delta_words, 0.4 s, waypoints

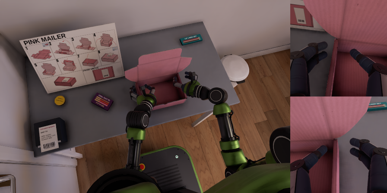R 235 926 459, -25 58 78, 95 0 31, 48, tips 0 -33 146, 12 31 147, -12 31 146. L 20 927 391, -25 58 78, 95 0 30, 47, tips 0 33 146, 12 -31 147, -12 -31 147. Base. Camera 1770, 5 94 35, 100 -5 0

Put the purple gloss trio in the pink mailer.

R right 77 up 35 near 5 tipaway 0 open 19t500491500i500510500m500510500 L left 67 up 35 near 39 tipnear 4 ccw 4 tipright 2 open 35t500517500i500482500m500483500 B500500500
